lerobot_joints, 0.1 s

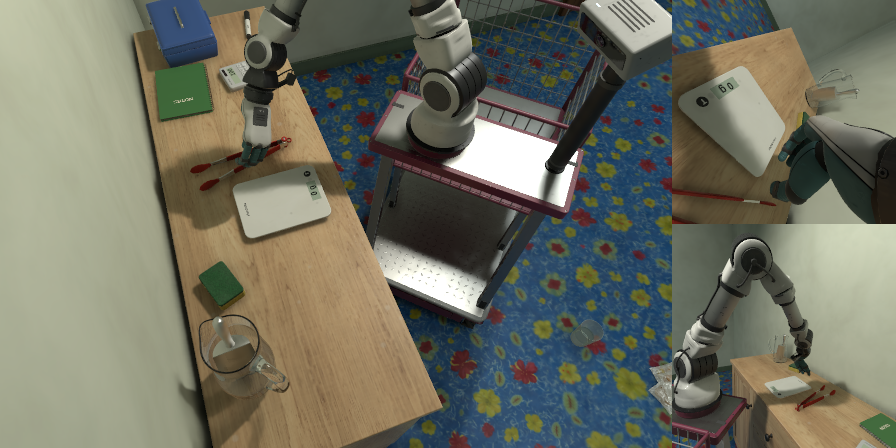R joints 108 30 54 127 32 18 -143, 579 -488 123, 20 -46 -87, 75 64 -16, 30, tips 15 24 124, 21 70 126, 4 70 125, -12 70 122. Camera 1130 9 972, -47 -22 -86, -43 90 0
{"j1.pos": 107.8, "j2.pos": 30.2, "j3.pos": 54.3, "j4.pos": 127.5, "j5.pos": 31.9, "j6.pos": 17.8, "j7.pos": -143.0, "grip.pos": 32, "thumb_x.pos": 15.1, "thumb_y.pos": 24.2, "thumb_z.pos": 124.3, "index_x.pos": 20.8, "index_y.pos": 69.6, "index_z.pos": 125.9, "middle_x.pos": 4.3, "middle_y.pos": 69.6, "middle_z.pos": 125.2, "ring_x.pos": -12.3, "ring_y.pos": 70.2, "ring_z.pos": 121.7}

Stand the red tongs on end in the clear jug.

{"j1.pos": 112.1, "j2.pos": 30.3, "j3.pos": 51.3, "j4.pos": 127.3, "j5.pos": 27.2, "j6.pos": 27.0, "j7.pos": -147.1, "grip.pos": 32, "thumb_x.pos": 14.9, "thumb_y.pos": 23.7, "thumb_z.pos": 124.3, "index_x.pos": 20.7, "index_y.pos": 70.2, "index_z.pos": 125.9, "middle_x.pos": 4.3, "middle_y.pos": 69.7, "middle_z.pos": 125.1, "ring_x.pos": -12.2, "ring_y.pos": 70.2, "ring_z.pos": 121.7}
